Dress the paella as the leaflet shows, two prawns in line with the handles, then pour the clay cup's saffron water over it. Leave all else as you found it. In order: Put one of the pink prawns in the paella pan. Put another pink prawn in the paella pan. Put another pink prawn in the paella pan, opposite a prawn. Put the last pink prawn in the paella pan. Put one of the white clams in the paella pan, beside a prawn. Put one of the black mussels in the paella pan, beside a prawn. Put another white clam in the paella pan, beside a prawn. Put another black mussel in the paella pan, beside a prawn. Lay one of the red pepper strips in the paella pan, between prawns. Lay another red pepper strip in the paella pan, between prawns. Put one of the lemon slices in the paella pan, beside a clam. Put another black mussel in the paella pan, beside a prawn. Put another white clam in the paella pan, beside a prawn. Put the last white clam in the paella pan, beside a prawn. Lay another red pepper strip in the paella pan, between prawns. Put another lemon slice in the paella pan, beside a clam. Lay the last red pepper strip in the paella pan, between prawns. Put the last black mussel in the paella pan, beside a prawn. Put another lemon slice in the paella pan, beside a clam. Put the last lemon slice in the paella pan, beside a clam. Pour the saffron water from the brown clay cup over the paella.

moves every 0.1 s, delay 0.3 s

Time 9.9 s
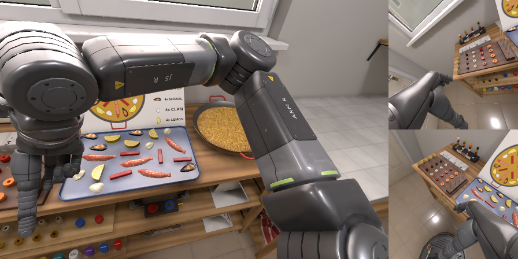C541 R444570278487576436451551571096t515488623i523606624m506606625r490540567l479539560e529528335 L364562240500600500562500421096t515512623i521394624m504394625r487393622l472396602e383560159 E461534

R491472472449525493500e511510506
R487465479446528491500e511508505
R483459488444530488500e510506504
R480457498441532484500e507507503
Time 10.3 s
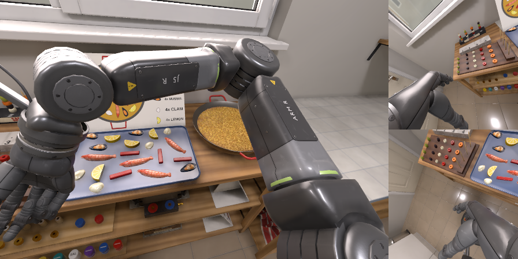C541 R441561263466527410470588538096t515488623i523606624m506606625r490540567l479539560e533532337 L364561240500600500562500421096t515512623i521394624m504394625r487393622l472396602e383560159 E461534

R477456509438533481500e507506503
R476459520436533478500e505505502
R476464530434532476500e505504502
R477472539432531476500
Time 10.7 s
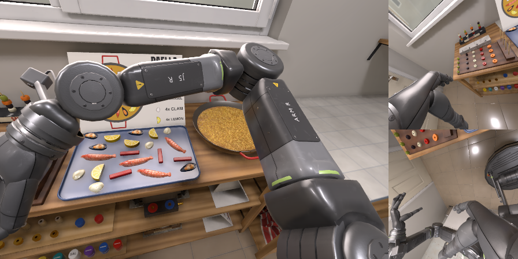C541 R431543262430474433491595471096t515488623i523606624m506606625r490540567l479539560e536533338 L364561240500600500562500421096t515512623i521394624m504394625r487393622l472396602e383560159 E461534

R480482547430531476500
R483493552429531476500
R489505555430531478500e504502501
R494515557430532480500e503503501
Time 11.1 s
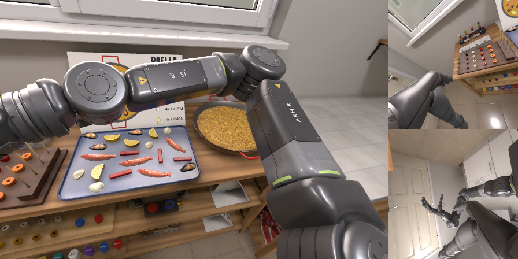C541 R421532279405470500487540409096t515488623i523606624m506606625r490540567l479539560e538534338 L364561240500600500562500421096t515512623i521394624m504394625r487393622l472396602e383560159 E461534

R501525556432533482500e503503501
R507533554434534484500e504501501
R514538550438536487500e503499500
R522541544442538489500e503499500
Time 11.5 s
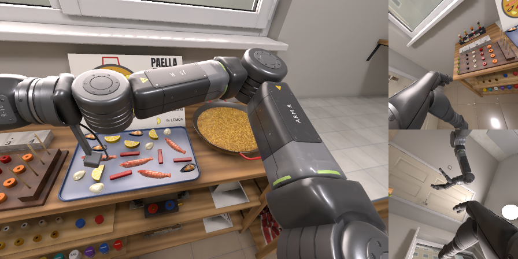C541 R417539302414521546450463422096t515488623i523606624m506606625r490540567l479539560e539535339 L364562240500600500562500421096t515512623i521394624m504394625r487393622l472396602e383560159 E461534

R529545538446540490500e501501500
R534545533451541491500e502499500
R538543528457541492500e502500500
R541541522463541492500e501499500
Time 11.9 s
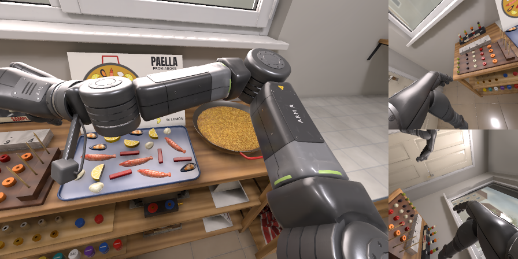C541 R426557319445571543421439498096t515488623i523606624m506606625r490540567l479539560e541535339 L364561240500600500562500421096t515512623i521394624m504394625r487393622l472396602e383560159 E461534

R544537517468541492500e500499500
R545532512473539492500e500497499
R546528509478537492500e502499500
R544523506483535492500e502499501
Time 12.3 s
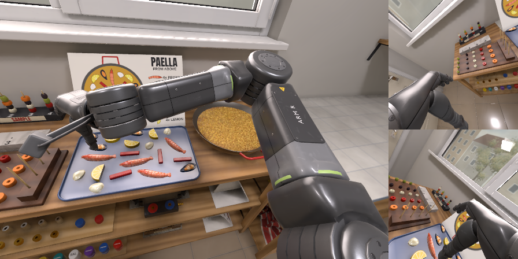C541 R442574328471593522434464566096t515488623i523606624m506606625r490540567l479539560e542536339 L364562240500600500562500421096t515512623i521394624m504394625r487393622l472396602e383560159 E461534

R543520503487532492500
R539514502490528493500
R535510500493525493500
R531507500495521493500e499497499
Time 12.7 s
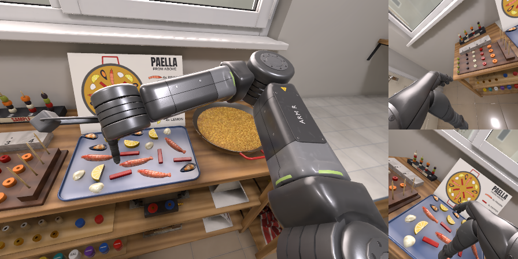C541 R459584330487599507471489595096t515488623i523606624m506606625r490540567l479539560e543536339 L364561240500600500562500421096t515512623i521394624m504394625r487393622l472396602e383560159 E461534

R526505499496517494500
R521503499498514495500
R516502499499510496500
R511501500499506497500
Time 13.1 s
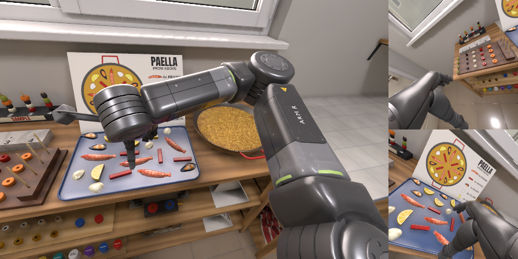C541 R471589330496600501500499600096t515488623i523606624m506606625r490540567l479539560e544536339 L364562240500600500562500421096t515512623i521394624m504394625r487393622l472396602e383560159 E461534

R506499500499503499500
hold
hold
hold
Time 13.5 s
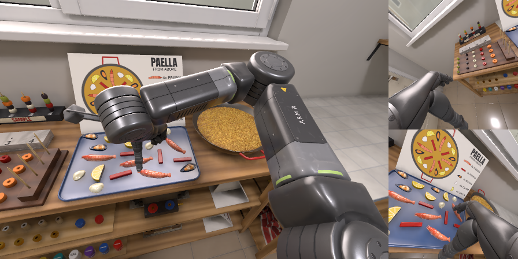C541 R476590330500600500510500600096t515488623i523606624m506606625r490540567l479539560e544536339 L364562240500600500562500421096t515512623i521394624m504394625r487393622l472396602e383561159 E461534

hold
hold
R502499500
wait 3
R501502500t500503501i500494501m500497500e499497499
R502507500t500508501i500488501m500491500e499494498
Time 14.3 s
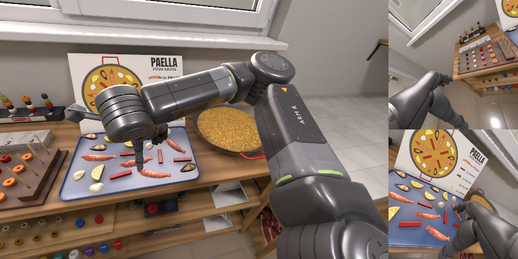C541 R476589330500600500510500600096t515488623i523606624m506606625r490540567l479539560e544536339 L364562240500600500562500421096t515512623i521394624m504394625r487393622l472396602e383560159 E461534

R502518499t500512501i500486501m500488500e497494498
R502528499t500512500i501488500m500488500e495493498
R501534500t500511500i501489500m500488500e493502500
R501533500t500512500i500489500m500488500e492511502
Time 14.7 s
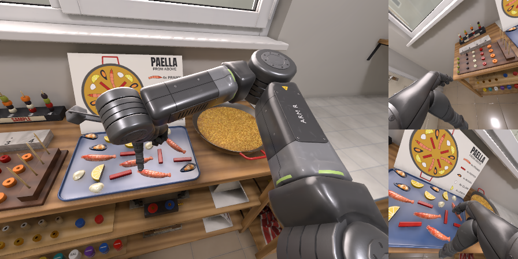C541 R476592329500600500510500599085t515496624i523593626m506598625r490540567l479539560e544534339 L364562240500600500562500421096t515512623i521394624m504394625r487393622l472396602e383560159 E461534

R502525499t500514500i500489500m500488500e495513503
R502515500t500512500i500495500m500488500
R502505500t500504500i500495500m500495500
Rt500502500m500496500
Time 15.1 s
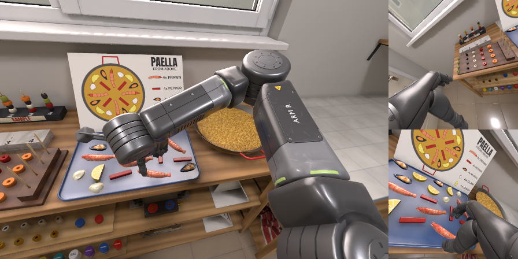C541 R476605329500600500510500600054t515511624i524579626m506582625r490540567l479539560e542537339 L364562240500600500562500421096t515512623i521394624m504394625r487393622l472396602e383560159 E461534

Rt500499500i500499500m500499500
Rt500508499i500496499m500495499r500500498l500500499
Rt500502500i500499500m500499500r500500499
R501501500t500503500i500498500m500499500
